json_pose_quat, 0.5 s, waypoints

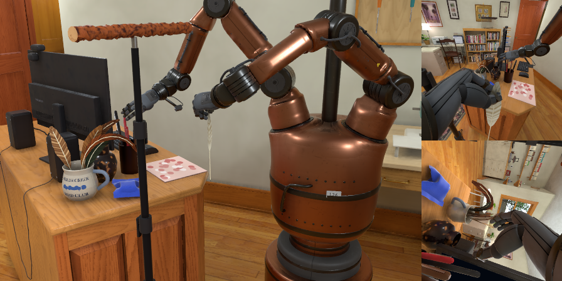R 203 -652 249, 16 -75 -64, 99 11 12, 66, tips 12 0 104, 18 79 105, 3 79 105, -11 80 102. L 341 -303 327, -74 -21 -64, -23 97 -5, 0, tips 13 -31 105, 18 -42 105, 4 -42 105, -11 -41 102. Camera 1413 154 598, -88 -37 -30, -38 92 -1
{"right": {"position": [0.203, -0.652, 0.249], "rotation": [0.348, 0.624, 0.658, -0.238], "gripper": 0.066, "thumb": [0.012, 0.000, 0.104], "index": [0.018, 0.079, 0.105], "middle": [0.003, 0.079, 0.105], "ring": [-0.011, 0.080, 0.102]}, "left": {"position": [0.341, -0.303, 0.327], "rotation": [0.421, 0.096, -0.899, 0.072], "gripper": 0.000, "thumb": [0.013, -0.031, 0.105], "index": [0.018, -0.042, 0.105], "middle": [0.004, -0.042, 0.105], "ring": [-0.011, -0.041, 0.102]}}

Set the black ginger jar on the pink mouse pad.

{"right": {"position": [0.230, -0.737, 0.200], "rotation": [0.201, 0.796, 0.488, -0.297]}, "left": {"position": [0.342, -0.303, 0.327], "thumb": [0.014, -0.047, 0.099], "index": [0.017, -0.036, 0.103], "middle": [0.003, -0.038, 0.103], "ring": [-0.011, -0.040, 0.102]}}
